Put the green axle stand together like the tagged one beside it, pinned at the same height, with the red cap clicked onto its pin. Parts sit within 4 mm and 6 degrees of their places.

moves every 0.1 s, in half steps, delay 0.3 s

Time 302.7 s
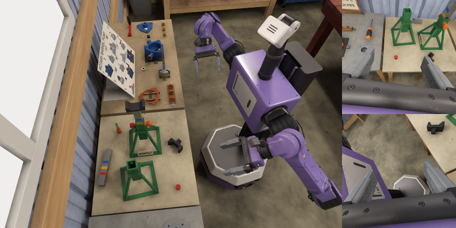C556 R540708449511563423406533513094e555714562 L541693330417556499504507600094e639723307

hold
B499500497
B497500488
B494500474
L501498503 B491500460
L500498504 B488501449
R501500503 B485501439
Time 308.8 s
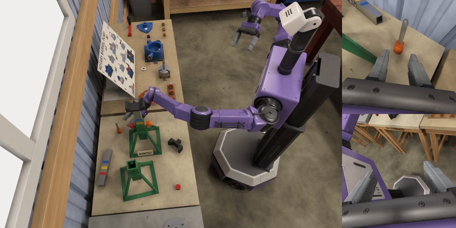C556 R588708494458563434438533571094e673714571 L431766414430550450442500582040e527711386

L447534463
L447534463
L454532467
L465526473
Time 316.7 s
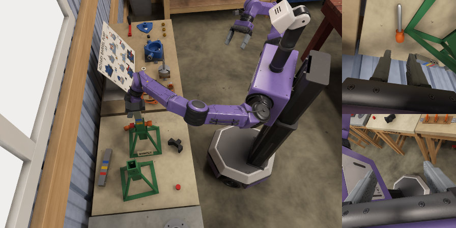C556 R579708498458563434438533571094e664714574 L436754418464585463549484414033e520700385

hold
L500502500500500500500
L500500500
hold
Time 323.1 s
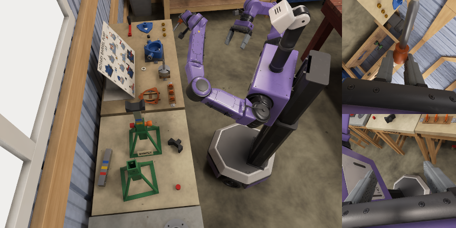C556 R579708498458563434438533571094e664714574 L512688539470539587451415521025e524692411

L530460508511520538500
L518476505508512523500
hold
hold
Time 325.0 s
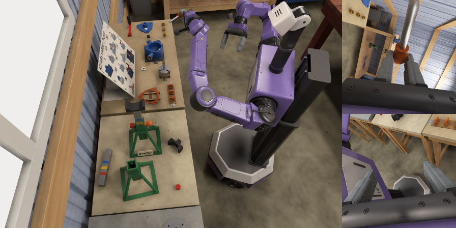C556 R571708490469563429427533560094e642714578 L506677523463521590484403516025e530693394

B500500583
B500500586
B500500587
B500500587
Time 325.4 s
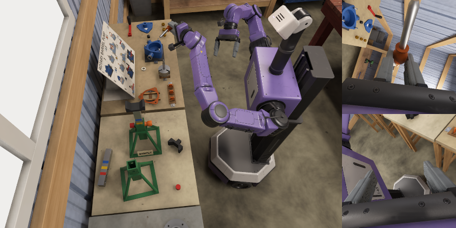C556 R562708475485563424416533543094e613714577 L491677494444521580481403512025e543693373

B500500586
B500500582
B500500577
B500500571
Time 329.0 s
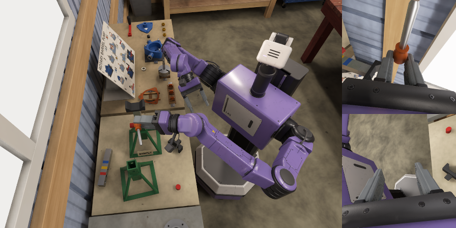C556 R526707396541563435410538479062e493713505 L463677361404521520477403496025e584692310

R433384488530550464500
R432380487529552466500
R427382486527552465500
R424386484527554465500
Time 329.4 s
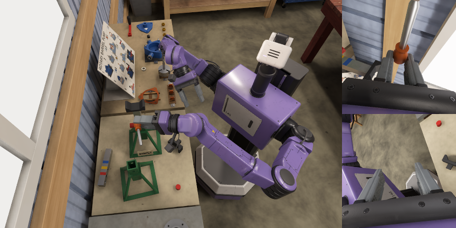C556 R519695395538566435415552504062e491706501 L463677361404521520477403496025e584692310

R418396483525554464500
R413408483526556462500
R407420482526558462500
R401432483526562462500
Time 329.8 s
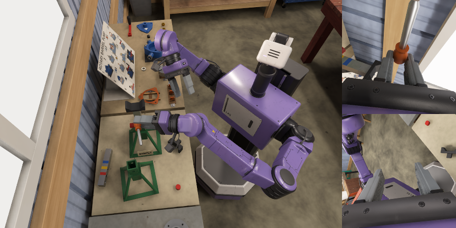C556 R508677393533569436431564534062e489694494 L463677361404521520477403496025e584692310

R398444481524564461500
R394456481524564461500
R392468480523564460500
R387478480522564462500
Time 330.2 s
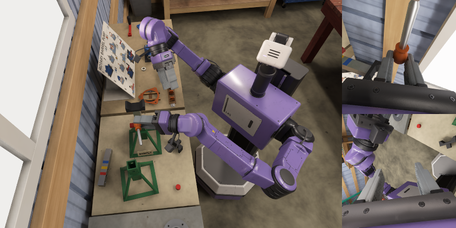C556 R493665390527572436460569561062e490683487 L463677361404521520477403496025e584692310

R386488479522566462500
R383498480519566462500
R385510481519566462500
R385522481516566463500
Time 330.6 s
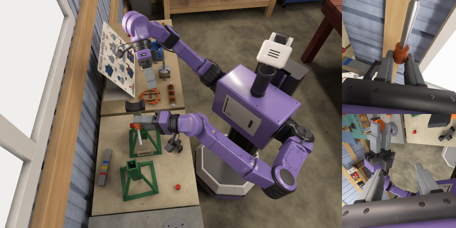C556 R475659387521575438503563577062e491674477 L463677361404521520477403496025e584692310

R387540480516566463500
R389556481515566465500
R394576481514564467500
R400590482512562467500
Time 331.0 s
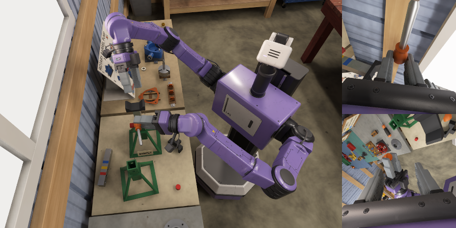C556 R457661384515578439541551575062e491672468 L463677361404521520477403496025e584692310

R406604484511560469500
R412616485510556471500
R420628487509552473500
R428638489507548476500
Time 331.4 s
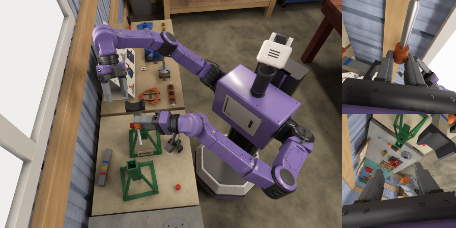C556 R441674381509580440572536559062e487675463 L463677361404521520477403496025e584692310

R434646490506544478500
R440650492505542480500
R445654492504540481500
R449656492503538483500
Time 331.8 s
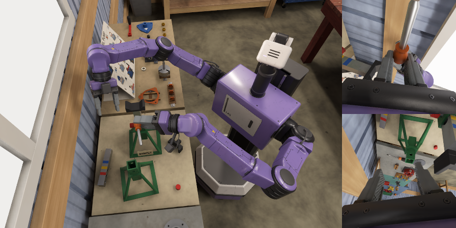C556 R430694379505581442589522539062e483682465 L463677361404521520477403496025e584692310

R452658491503536483500
R452658491503536483500
R452658491503536483500
R453658490503534483500
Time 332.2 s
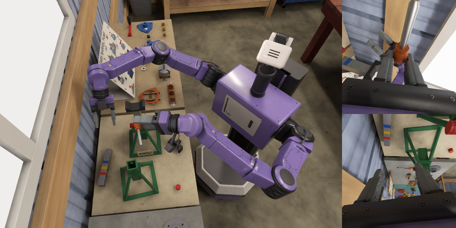C556 R421718378501582443597513520062e479691467 L463677361404521520477403496025e584692310

R457654483501530487500
R464644475500526488500
R475616467499518493500
R486584467
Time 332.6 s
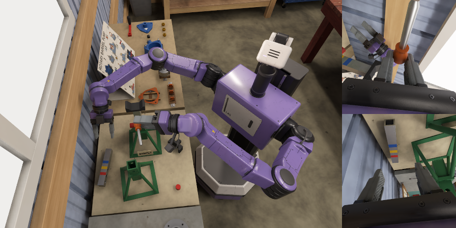C556 R415739376499583444600504504062e476697466 L463677361404521520477403496025e584692310

R495548476
R499522486
hold
hold
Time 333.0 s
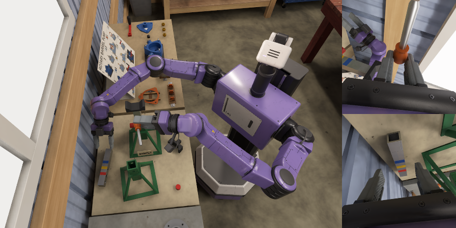C556 R411758371497583444600500494062e474705459 L463677361404521520477403496025e584692310

R500500500
hold
R501502498
R500516488
R499532477
R499550465500498500500
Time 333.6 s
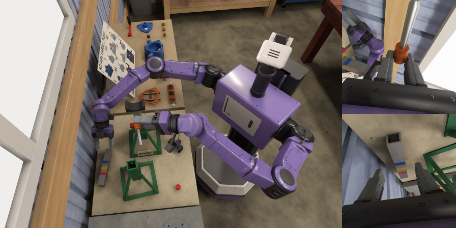C556 R411759370497583444600500494062e474706458 L463677361404521520477403496025e584692310

R499560458
R499560458
R499554461
R501542470
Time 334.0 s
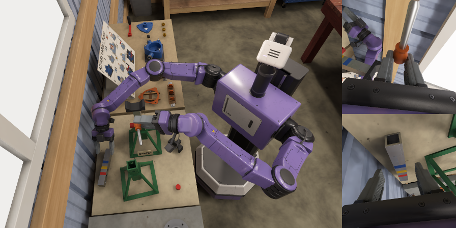C556 R410765366497583444600500495062e473709454 L463677361404521520477403496025e584692310

R500530479
R500518488
hold
hold
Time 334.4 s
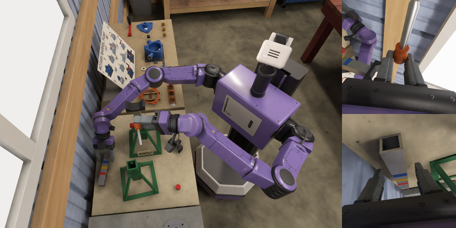C556 R410772361497583444600500495062e473713448 L463677361404521520477403496025e584692310

hold
hold
R500500500500500500460
R500500500500500500460
R500500500500500500460
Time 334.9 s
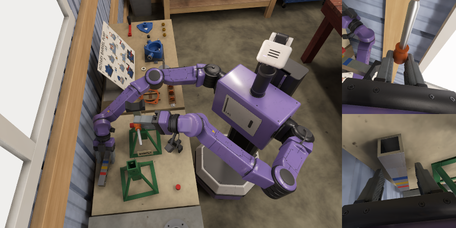C556 R410773360497583444600500495062e473713447 L463677361404521520477403496025e584692310

R500500500500500500490
R502492501500500500490 L500500500
R501476503500500500490 L499502502
R502444505501498503500 L498508503
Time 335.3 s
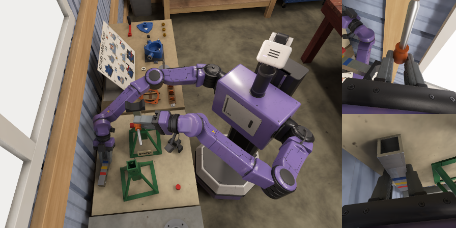C556 R410773360497583444600500495030e473713446 L463677361404521520477403496025e584692310

R500402509501496507500 L497514505
R502366508501490514500 L496522507
R509344505503484523500 L492528509
R513338498507478529500 L489538512
R518336492509474533500 L485548514
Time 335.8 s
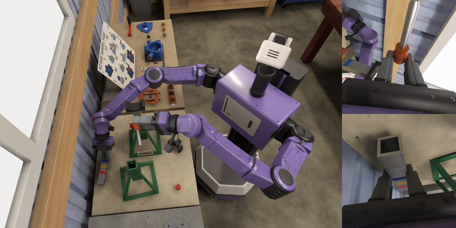C556 R410766361496584445600502496030e473708448 L462679362404522520477403496025e584693310

R519338488510474535500 L482554515e482530504
R522338485510472535500 L481556517
R523338483512472536500 L478558518
R524340482514470536500 L478560519
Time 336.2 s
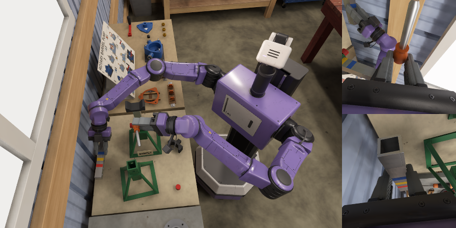C556 R412743361490585448598516508030e476696450 L460685363404522520477403496025e582695310

R528344479516470537500 L475560520
R532348477517468539500 L477560521
R536358472520464541500 L475558520e473538515
R540370470524460546500 L477558521e473544515
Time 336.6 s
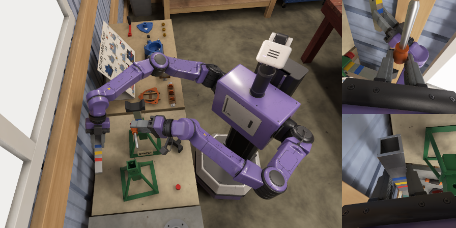C556 R415719359482586453592532524030e481686445 L456694366404522520477403496025e578700312

R545388466529456546500 L477558521e475544516
R549408461534454549500 L478560519
R553430459537452548500 L478560519
R557450456540452550500 L478562518
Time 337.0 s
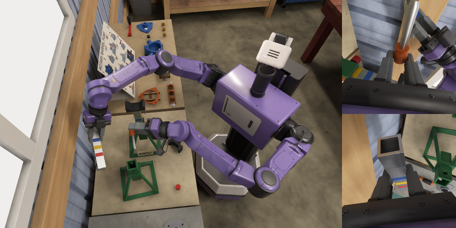C556 R420698355472587459576546545030e488677437 L452703369404522520477403496025e574706314

R559468457544452548500 L479560516
R559480457547452547500 L481562517
R560486458549452544500 L482562515
R560488458553452541500 L486564513
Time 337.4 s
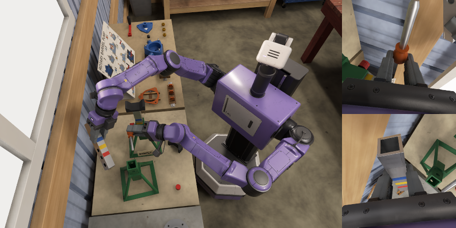C556 R428688348458585468548551571030e495671431 L448713372404522520477403496025e571712316

R560486458553452539500 L486564513
R558486459556454539500 L488564509e492554514
R557484461560456536500 L490556501e494546510
R554482462561456534500 L496544491
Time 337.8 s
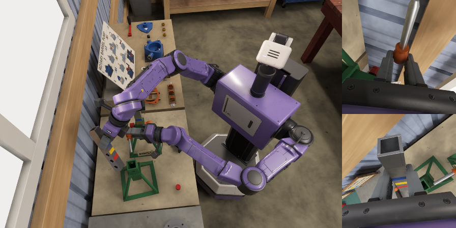C556 R436686342446581478517536592030e501668425 L445723374404522520477403496025e569718319

R552492465559460529500 L500526479
R546512468554466526500 L506512473
R536532477542474519500 L507504476
R521548487 L506500481
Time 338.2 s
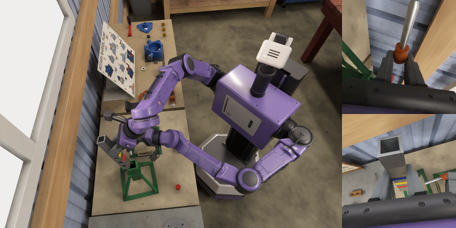C556 R444685336435575489489505599030e509667417 L444731374404521520477403496025e568724320

R510542494
R504528500
hold
hold
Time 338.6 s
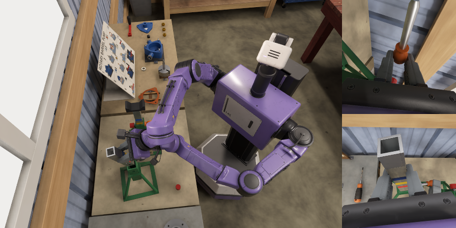C556 R450690332428570496477482596030e512668414 L444732370404521520477403496025e570724318

L503498499
hold
hold
R501496503501500503500
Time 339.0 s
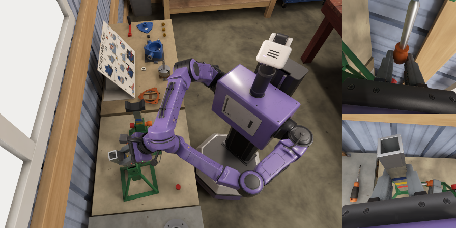C556 R450693332429570496476481595030e511668414 L445732370404521520477403496025e570724318

hold
L503498502
hold
hold
L502498501
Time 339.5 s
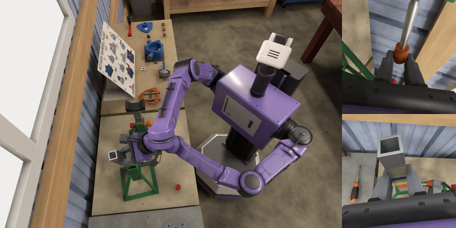C556 R450693332428569496476481595030e511667414 L445732370404521520477403496025e570724317

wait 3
R503500502
R503504502
R503508502
R503508502
R503510502
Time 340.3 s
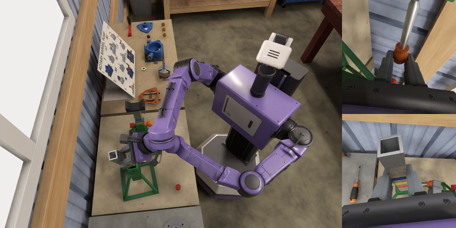C556 R450693332428569496476481595030e511667415 L445732370404521520477403496025e570724317

R502508501
R501506498
R498502496
R498500495
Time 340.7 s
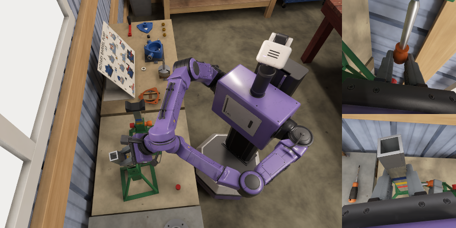C556 R450695332428569496476481595030e511667415 L445732370404522520477403496025e570724317

R498500495
hold
R503502499
R503504502
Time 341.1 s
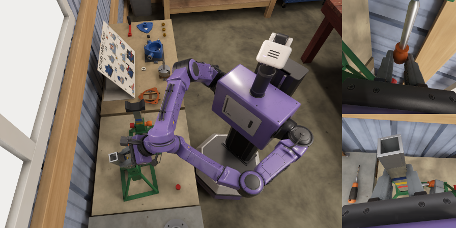C556 R449696332428569496476481595030e510668414 L445732370404522520477403496025e570724317

R503506502
hold
hold
hold
